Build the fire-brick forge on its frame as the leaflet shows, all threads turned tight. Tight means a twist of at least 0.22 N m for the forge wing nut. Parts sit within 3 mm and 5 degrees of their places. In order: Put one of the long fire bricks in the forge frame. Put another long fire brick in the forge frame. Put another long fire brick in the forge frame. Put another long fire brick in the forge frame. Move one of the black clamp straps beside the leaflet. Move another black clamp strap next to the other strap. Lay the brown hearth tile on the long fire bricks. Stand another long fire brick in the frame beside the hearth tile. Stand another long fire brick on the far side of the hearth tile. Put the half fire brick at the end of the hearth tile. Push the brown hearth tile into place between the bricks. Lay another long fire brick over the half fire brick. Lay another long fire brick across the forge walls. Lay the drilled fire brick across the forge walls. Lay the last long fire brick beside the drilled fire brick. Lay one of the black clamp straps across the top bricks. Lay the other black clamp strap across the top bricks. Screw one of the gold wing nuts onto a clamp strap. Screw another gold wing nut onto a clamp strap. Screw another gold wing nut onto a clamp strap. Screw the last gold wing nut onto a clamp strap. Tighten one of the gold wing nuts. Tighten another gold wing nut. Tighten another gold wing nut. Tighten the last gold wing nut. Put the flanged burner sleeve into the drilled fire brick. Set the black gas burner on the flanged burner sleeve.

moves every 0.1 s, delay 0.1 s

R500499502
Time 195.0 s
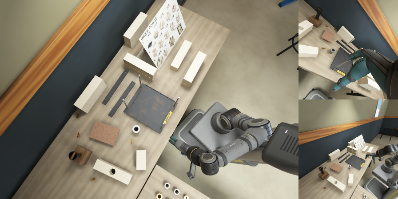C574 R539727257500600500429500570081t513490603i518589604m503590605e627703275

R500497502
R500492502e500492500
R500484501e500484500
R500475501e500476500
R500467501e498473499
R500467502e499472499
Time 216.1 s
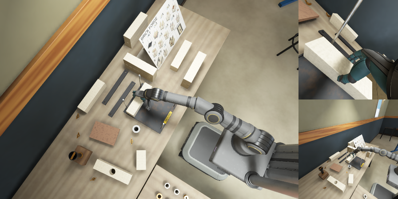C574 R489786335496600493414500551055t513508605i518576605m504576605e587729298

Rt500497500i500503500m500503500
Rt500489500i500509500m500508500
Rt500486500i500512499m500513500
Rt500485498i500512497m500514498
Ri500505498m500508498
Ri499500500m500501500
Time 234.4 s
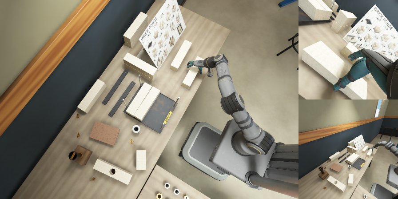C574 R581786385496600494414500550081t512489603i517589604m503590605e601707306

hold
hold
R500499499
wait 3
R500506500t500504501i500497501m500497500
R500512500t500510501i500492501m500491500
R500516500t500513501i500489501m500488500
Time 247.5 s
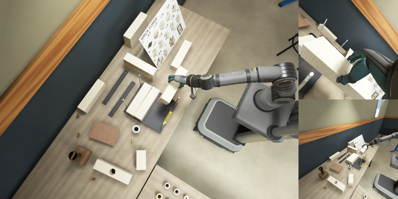C574 R539748343482598504416482551051t514505605i518569606m504569606e648682332

R460530452495500492500
R462533453495500493500
R463537455495500493500
R467542460496500494500
R476549471497501496500
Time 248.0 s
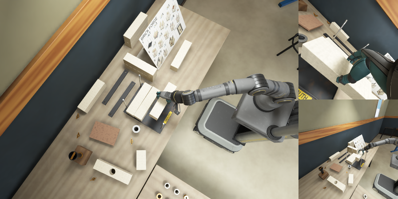C574 R525761326492600498415494552051t514505605i518569606m504569606e629701327

R485552482498501498500
R493548492
R497539497
R499524500
hold
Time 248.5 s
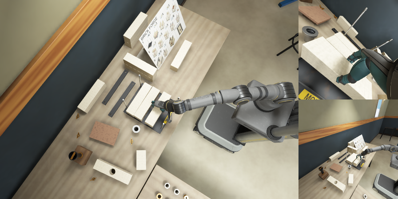C574 R518782317497600495415500553051t514505605i518569606m504569606e621724322

hold
hold
hold
hold
hold
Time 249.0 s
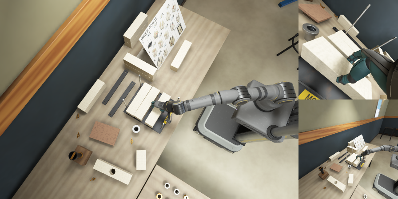C574 R518784317496600495415499553051t514505605i518569606m504569606e620726321

R501496501
hold
hold
hold
R501501501501499499500
R501505501
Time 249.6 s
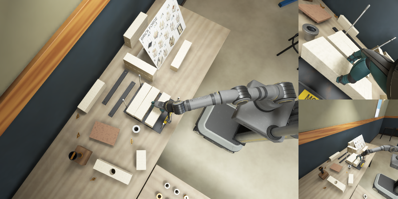C574 R518784317496600495415499553051t514505605i518569606m504569606e620725321

R501508501501499499500
R501507501
R501504501
hold
hold
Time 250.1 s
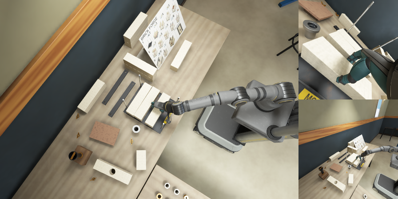C574 R518787317497600496415500552051t514505605i518569606m504569606e620728321

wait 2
R501500500t501516499i499491499m500495499
Rt500499500i500499500m500499500
Ri500501500m500501500
Rt500499500i500501500m500501500
Rt500499500i500502500m500502500
Rt500498500i500502500m500503500
Rt500497500i500506500m500506500
Rt499499500i500505500
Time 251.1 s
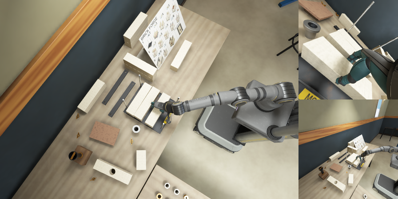C574 R518787317497600496415500552057t514502605i518572606m504572606e620729321

Rt499501500i500503500m500503500
hold
R501499500502500502500m499501499
R502499500504500506500m499502499
R504498499507500511500
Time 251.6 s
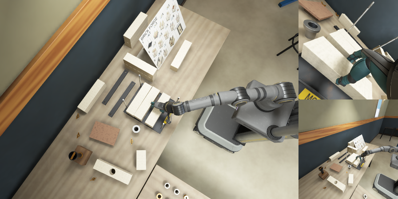C574 R518787317496600497415498552062t513502605i518577606m503576605e620728321

R505498499508500513500m500501500
R506497499508500514500m500499500
R506498499508500514500
R506498499508500514500e511485476
R506498499508500514500
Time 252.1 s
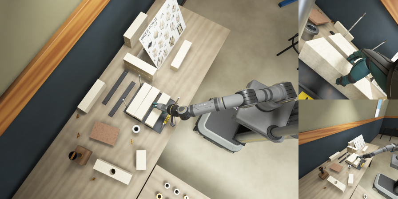C574 R519787317479597508417478551062t513502605i518577606m503577605e623717315

R502498500507500512500
R495498504
R490499507502500504500
R487499509
R487499509
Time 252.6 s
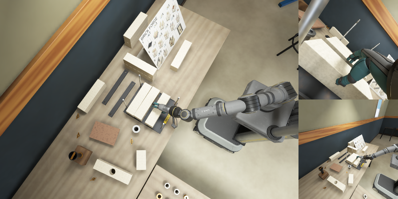C574 R518786318467593515420464548064t513500605i518577606m503576605e626716308

R488500509t500503500
R491500507
R495500505t500504500
hold
R499499502
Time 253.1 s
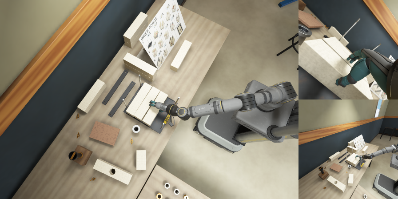C574 R514786320467593515420464548063t513501604i518577606m503576605e624720312

Rt500503500
hold
R500499501
hold
hold
Rt500503501
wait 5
R500500501t499503500
R499501501
hold
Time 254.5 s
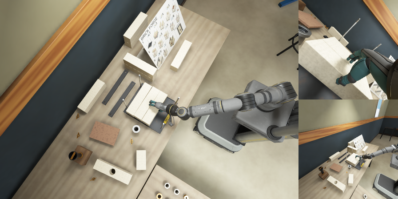C574 R514786320467593515420464548061t513503605i518577606m503576605e623720312

hold
Rt500502500
Rt500501499
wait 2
R501482501t500495500i500505499m500506500
R502464501t501490500i500511499m500511500
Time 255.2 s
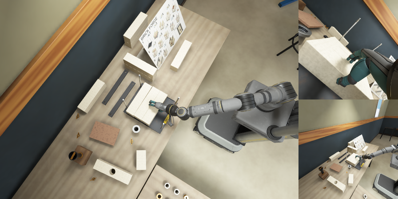C574 R514786320467593515420464548061t512503604i518577606m503577605e623721312

R503444501t501486499i500512499m500512500
R506436505t500491499
R513441522499500497500t500496499
R522455540499500495500
R528473557498500494500
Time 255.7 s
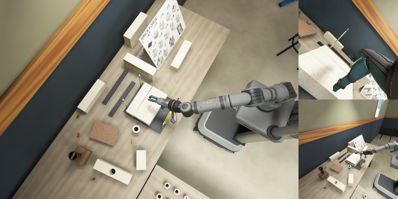C574 R516766323468593515420465548081t513489603i518590604m503589605e627709314

R532488565498499493500
R532498568498499493500
R533505569498499492500
R532509570497500492500
R532511570498500492500
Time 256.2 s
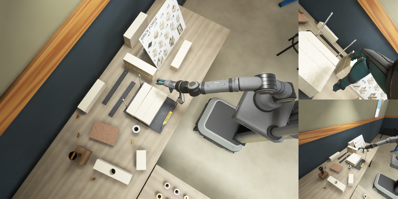C574 R529762348477596512416474548081t513489603i518589604m503589605e635694326

R532513570498500492500
R532514569498500492500
R532515569497500493500
R532516569497499493500
R531516569498499493500
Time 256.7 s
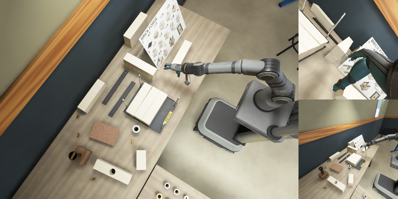C574 R542768376487599509414484549081t513489603i518589604m503589605e639691342

R531516569498499493500
R531516569498499493500
R531518569498499492500e517521551
R531520568498499493500e517525548
R529522563499500493500e515528543
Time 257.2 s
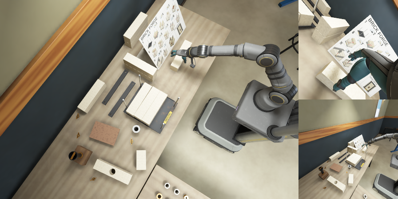C574 R554775402497600506412494548081t513489603i518589604m503589605e645695361

R522527548499500495500e508526531
R514529529
R506524513
hold
hold
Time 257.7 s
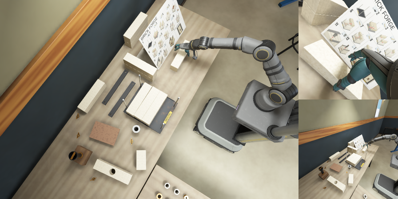C574 R562785417502600505412500548081t513489603i518589604m503589605e649705373

hold
R500500500
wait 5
R501505500t500511501i500495501m500494500
R501511500t500517501i500489501m500488500
R501514500t500516501i500490501m500488500
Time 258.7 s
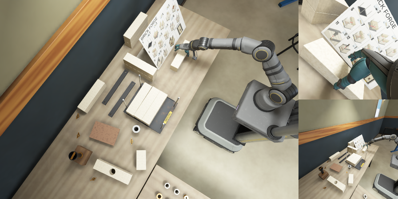C574 R562787417502600505412500548078t513495604i518586605m503586605e648705373

R501514500t500513500i500489500m500488500
Rt500506500i500488500m500488500
R500505500t500501500i500501500m501500500
Rt500509500i500498501m501500500
Rt501522497i499491500m500496499
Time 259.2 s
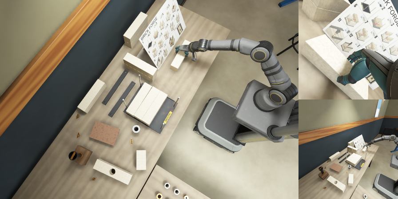C574 R562791417502600505412500548055t513507604i518575606m503574605e647707374

Rt502531494i499481499m500491499
Rm500490499
Rt502531493i500480498m500488499
hold
hold
Rm500488498
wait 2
R501491500
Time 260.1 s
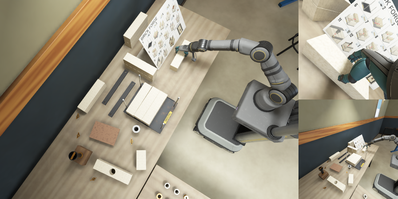C574 R562791417502600505412500548051t512510605i518574606m503574605e647707374

R500481498
R496470487
R491464473500501501500
R485463456
R481467445
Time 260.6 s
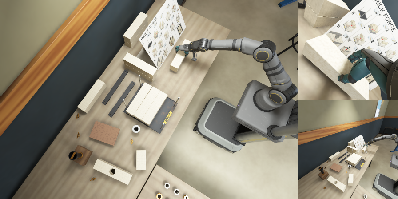C574 R560783413502600505412500548051t512510605i518574606m503574605e648703371

R479471439501501501500
R478475437
R478476436501501501500
R478477436
R478478436501501501500t503530493i499481498e492491468
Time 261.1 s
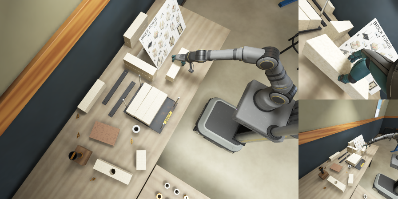C574 R551773389501600506413498549051t512510605i518574606m503574605e644694357

R479479436
R478479436501501502500
R478478435
R478478435
R478479435500501501500
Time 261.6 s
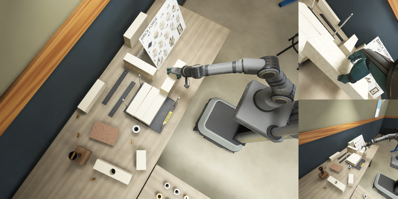C574 R542765363500600507414496550051t513510605i517573606m503574605e640691344

R478480435500501501500
R479481435
R479483435501501502500
R479484434
R480487434
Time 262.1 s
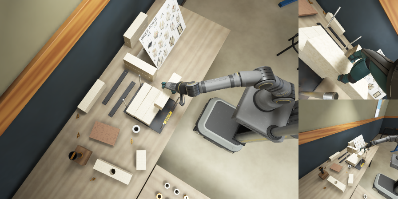C574 R533758337499600507414495552051t513510605i517573606m503574605e634695333

R481492435
R488506443500501501500
R494521454
R501531471t501529493m501489498
R503533484500500501500
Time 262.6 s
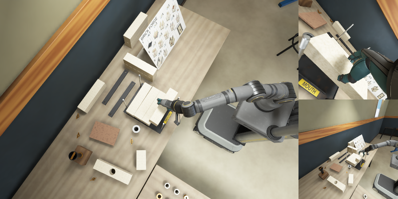C574 R526760314498600508415494553051t513510605i517573606m503574605e627706320

R504524494
hold
R502503500
hold
hold
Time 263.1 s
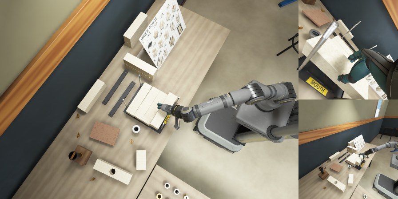C574 R527768311497600508415493552051t513510605i518573606m504574605e626708318

hold
hold
hold
R501497501
hold
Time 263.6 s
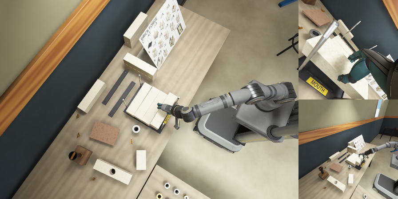C574 R527769311497600508415493552051t513510605i518573606m504574605e626708318

hold
R502497501501500500500
R503498500502500499500
R503503500
R502509500
R501517501
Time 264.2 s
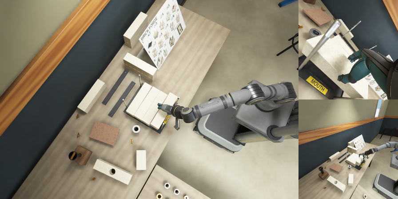C574 R528769311498600509415493552051t513510605i518573606m504574605e626708318

R501521501
R502524500501500503500
R503524500503500505500
R504522499504500507500e501500493
R504519499505500508500
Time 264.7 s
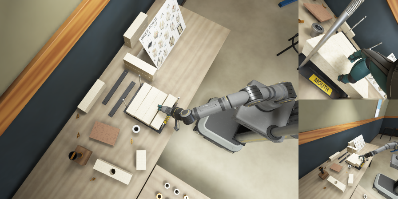C574 R528778311496599511415491552051t513510605i518573606m504574605e626710316

R503514500
R502510500
R501507500
R501505501
hold
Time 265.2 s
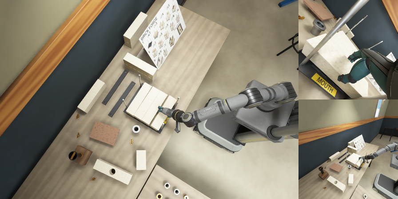C574 R528784311489598515416483552051t513510605i518573606m504574605e626711314

R501500500
hold
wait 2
R501499501t501522496i500487499m500492499
Rt500508500i500495500m500497500
Rt500499500i500501500m500501500
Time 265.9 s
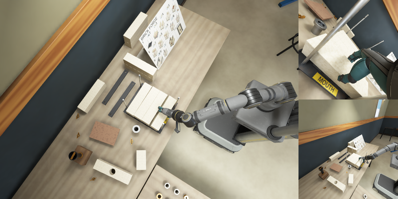C574 R528786311490598515416483552051t513510605i518573606m504574605e626712314

Rt500499500i500501500m500501500
Rt500499500i500502500m500502500
Rt500498500i500502500m500502500
R501499500t500497500i500503501m500503500
R502497500
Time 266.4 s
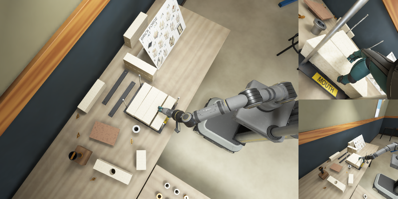C574 R528785311489598515416483552057t513507605i518577606m504577605e626712314

R502495500i499502500m500502500
R502491500m500501500
R502490500t500498500m500499500
R501491500t500497500i500499500m500497500
Rt500498500i501498500m500496500
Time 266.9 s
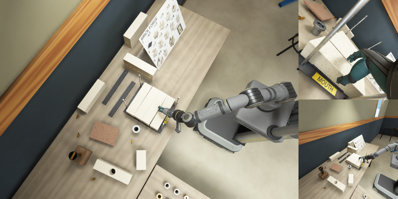C574 R529783310489598515416483552062t513504605i517579606m504579605e626710314

Ri501497499
Rt500501500i500497499
R501499501
hold
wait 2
R501483501t500504500i500497500m500496500
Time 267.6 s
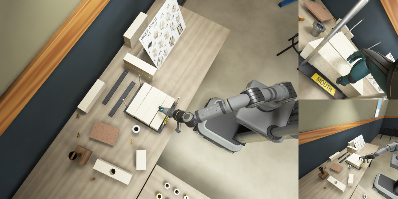C574 R529782310489598515416483552059t513503605i517575605m504576605e627709314

R501466501t500506500i500495500m500498500
R502446500t500501500i500498500
R502435501t500503500i500497500m500498500
R503429503t501512499i500491500m500494499
R504428508t500503500i500498500m500499500
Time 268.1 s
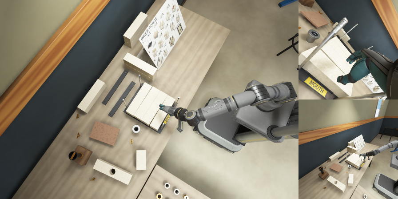C574 R529766310489598515416483552051t513508605i517570605m504572605e629704315

R508433521499500499500t500497500i500503500
R511442536498499499500
R515458552498500498500
R516473563497500498500
R517488569497500498500
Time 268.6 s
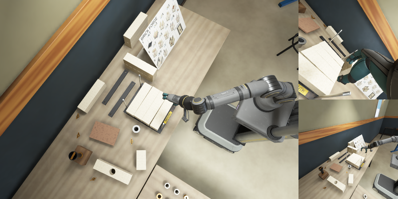C574 R533743321490599513416485552051t513508605i517571605m504572605e636692322

R517497572497500498500
R518503573497500498500
R518505574497500498500
R518506574497500498500
R518506574497500498500
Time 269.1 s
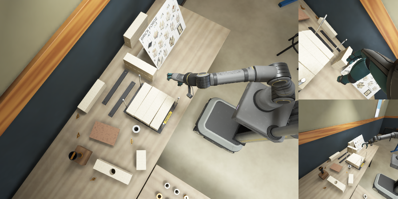C574 R539742346493599510415489552052t513508605i517571605m504572605e644685333

R517506573497500498500e510500533
R517506573497500498500
R517506573497500498500
R518506573497500498500
R518507573497500498500
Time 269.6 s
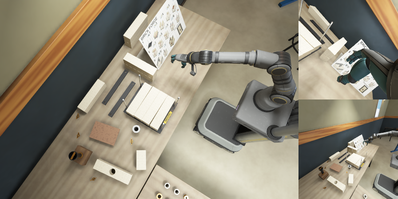C574 R547745378496600505415494552052t513508605i517571605m504572605e648685346

R517508573497500498500
R517510572498500498500
R516513568498500498500
R514517557
R511519543498500499500
